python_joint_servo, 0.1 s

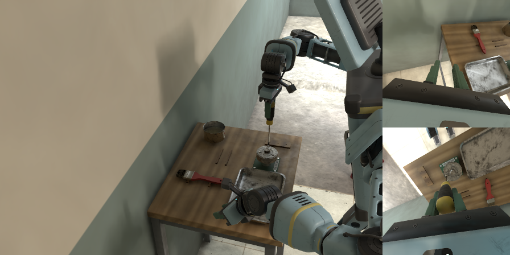R joints 105 35 -82 117 -84 98 -86, 382 -118 235, 0 0 -100, 20 98 0, 29. L joints 41 93 -40 128 -110 35 21, 438 367 179, 64 -30 -71, -42 -91 1, 31. Torso joints 495. Base. Camera 209 1133 1053, 30 -76 -57, -94 -33 -7
right.servo_j([1.838, 0.603, -1.425, 2.041, -1.468, 1.705, -1.493])
right.gripper.move(0.029)
left.servo_j([0.711, 1.618, -0.703, 2.227, -1.923, 0.609, 0.361])
left.gripper.move(0.031)
torso.move(0.495)
base.move(0.000, 0.000, 0.000)

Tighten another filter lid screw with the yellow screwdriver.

right.servo_j([1.825, 0.590, -1.416, 2.035, -1.478, 1.713, -1.997])
right.gripper.move(0.001)
left.servo_j([0.708, 1.614, -0.706, 2.224, -1.925, 0.610, 0.359])
torso.move(0.496)
